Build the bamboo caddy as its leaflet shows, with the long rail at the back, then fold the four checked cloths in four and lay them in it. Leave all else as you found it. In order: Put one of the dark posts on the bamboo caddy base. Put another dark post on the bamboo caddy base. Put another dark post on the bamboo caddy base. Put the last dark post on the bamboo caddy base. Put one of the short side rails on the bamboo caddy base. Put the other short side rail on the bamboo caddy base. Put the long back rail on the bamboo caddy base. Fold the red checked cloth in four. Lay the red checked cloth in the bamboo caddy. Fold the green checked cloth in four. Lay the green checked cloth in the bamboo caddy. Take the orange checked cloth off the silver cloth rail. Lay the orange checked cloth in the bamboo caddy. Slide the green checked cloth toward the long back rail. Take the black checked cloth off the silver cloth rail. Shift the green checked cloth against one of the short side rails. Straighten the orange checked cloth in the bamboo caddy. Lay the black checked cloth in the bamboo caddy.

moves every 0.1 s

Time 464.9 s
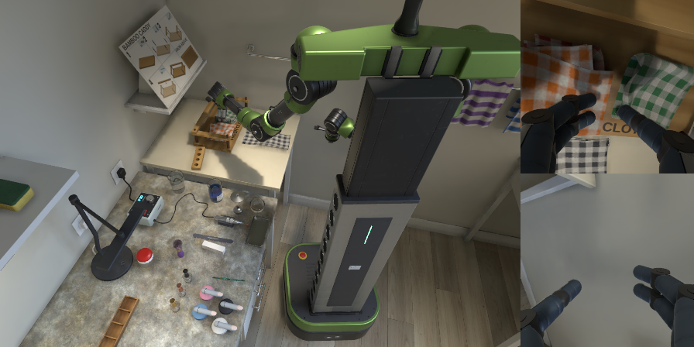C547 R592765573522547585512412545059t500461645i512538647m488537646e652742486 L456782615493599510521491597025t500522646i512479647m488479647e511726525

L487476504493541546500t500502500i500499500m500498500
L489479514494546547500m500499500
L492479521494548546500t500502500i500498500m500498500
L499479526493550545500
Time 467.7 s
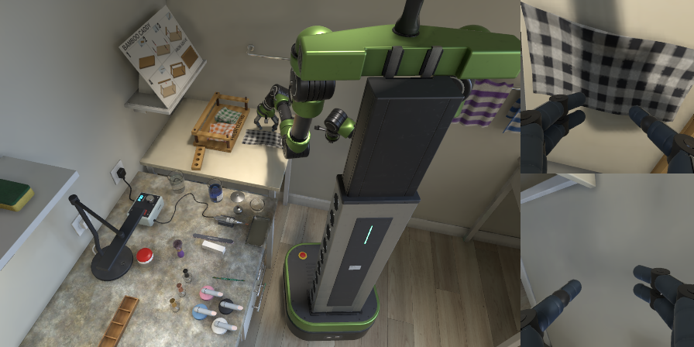C547 R592765573522547585512412545059t500461645i512538647m488537646e652742486 L513790601505600507401504513049t500534646i512467646m488467647e540738509

hold
hold
L500499498
hold
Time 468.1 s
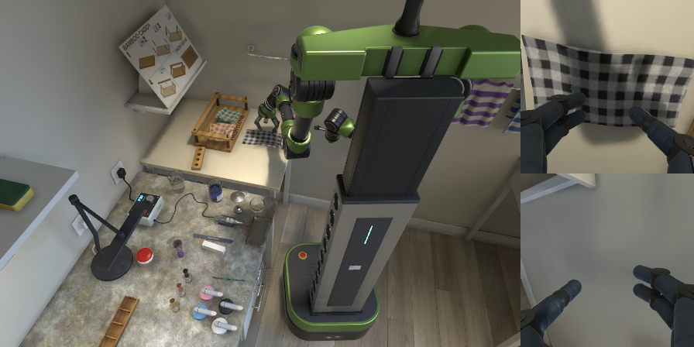C547 R592765573522547585512412545059t500461645i512538647m488537646e652742486 L513790598502600499402502520049t500534646i512467646m488467647e540738509

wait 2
R501504499e500505500 L501504499e500505500
R501513499e499513500 L501512499e500513500
R501522499e500522500 L501521499e500522500
R500526499e499527501 L501526499e500527500
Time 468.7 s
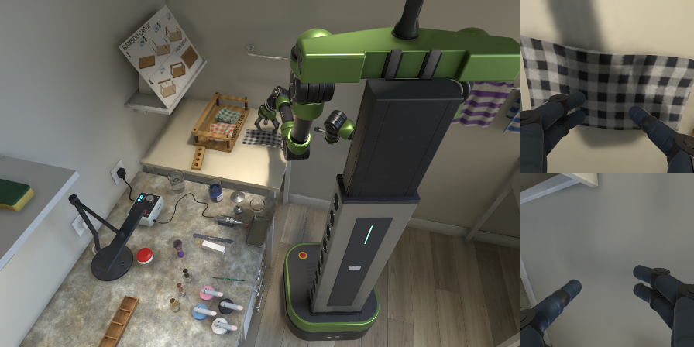C547 R592769573522547585512412545059t500461645i512538647m488537646e652745486 L513793598502600499402502520049t500534646i512467646m488467647e540741509

R500524499e499526501 L500524499e500526500
R500516499e499519501 L500517499e500519500
L500508499
hold
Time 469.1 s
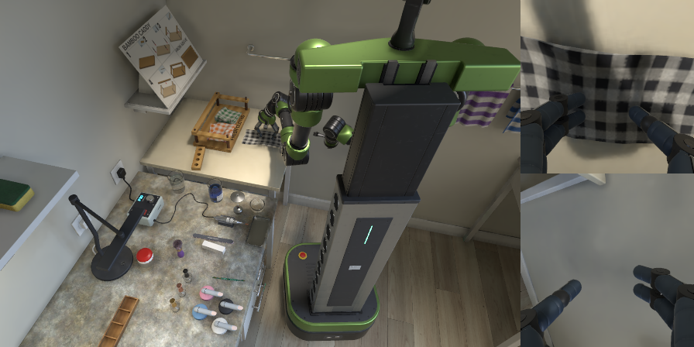C547 R592775573522547585512412545059t500461645i512538647m488537646e652752486 L513800598502600499402502520049t500534646i512467646m488467647e540748509

hold
hold
hold
L501502499
L501503499
